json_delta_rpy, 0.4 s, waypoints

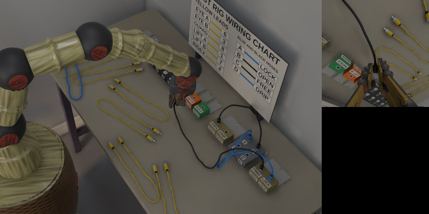R 615 255 118, -11 28 -95, -97 16 16, 13. Base. Camera 354 -866 1502, 11 62 -78, 99 -17 1

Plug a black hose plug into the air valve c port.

{"arm": {"position": {"x": 6.2, "y": -15.6, "z": 29.4}, "rotation": {"roll": 4.3, "pitch": 11.5, "yaw": -23.9}, "grip": 0.00}, "base": {"forward": 0.1, "left": 0.0, "turn_left": 0.0}}
